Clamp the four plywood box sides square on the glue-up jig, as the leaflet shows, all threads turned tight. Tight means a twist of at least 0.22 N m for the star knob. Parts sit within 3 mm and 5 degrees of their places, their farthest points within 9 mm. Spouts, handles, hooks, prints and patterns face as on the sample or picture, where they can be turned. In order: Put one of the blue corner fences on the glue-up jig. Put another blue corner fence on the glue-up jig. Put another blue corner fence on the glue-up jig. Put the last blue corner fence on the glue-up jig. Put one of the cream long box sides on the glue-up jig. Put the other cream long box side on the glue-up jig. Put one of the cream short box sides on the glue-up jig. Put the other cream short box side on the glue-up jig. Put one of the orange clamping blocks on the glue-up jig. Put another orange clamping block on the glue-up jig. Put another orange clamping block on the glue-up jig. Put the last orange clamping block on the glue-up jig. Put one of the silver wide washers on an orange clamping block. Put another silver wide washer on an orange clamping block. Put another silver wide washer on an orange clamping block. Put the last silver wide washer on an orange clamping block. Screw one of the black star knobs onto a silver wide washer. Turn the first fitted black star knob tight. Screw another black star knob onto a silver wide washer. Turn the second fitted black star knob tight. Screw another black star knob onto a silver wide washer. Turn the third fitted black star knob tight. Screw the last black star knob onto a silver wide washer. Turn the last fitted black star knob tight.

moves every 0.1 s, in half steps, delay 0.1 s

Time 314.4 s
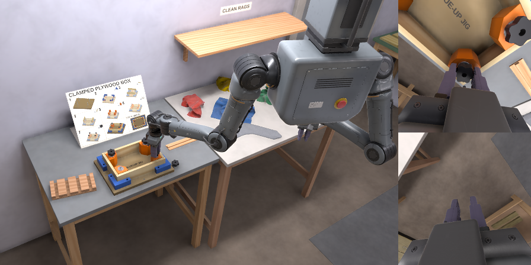C540 R653800608500600500600500499022e702744532 L473830596500600500553500585033e544753545

L497500500500620500500
L499500502500620500500
L499500502500620500500
L499500502500622500500
L499500502500620500500
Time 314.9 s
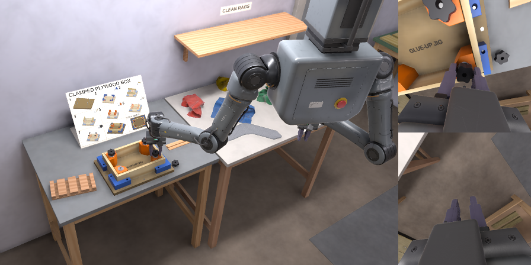C540 R653800608500600500600500499022e702744532 L473830596500600500600500501033e535751540

L499500502500620500500
L500500503500620500500
L500500503500620500500e441472483
L500500503500620500500
L502500501500620500500
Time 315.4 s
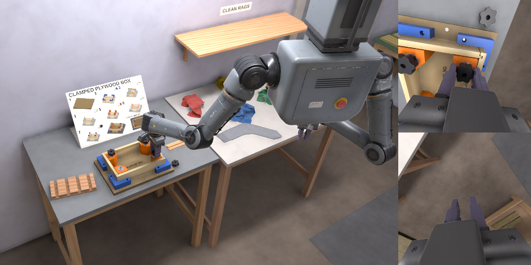C540 R653800608500600500600500499022e702744532 L473830596500600500534500406033e517743535

L502500501500620500500e449468490
L502500501500612500514
L501500498500570500500
L501500498500526500500
hold
